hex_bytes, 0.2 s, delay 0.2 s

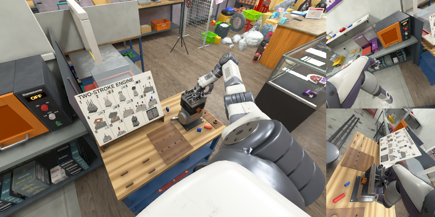R 230 573 642, -1 100 0, -98 -1 -20, 10, tips 17 29 106, 17 65 108, 6 43 74, -10 40 66, -21 39 60. L -575 301 -156, 12 98 12, 70 0 -71, 96, tips 15 12 123, 21 -106 124, 4 -106 125, -13 -107 122, -28 -104 102. Base. Head -44 47. Camera 815, 0 73 68, 100 0 0

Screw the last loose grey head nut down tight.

8057FD7FE7FF7FF816F9180184180080E7C5801800800800800800800800800800800800800800800800000800800800800800800800800800800800800800800800800800800800800
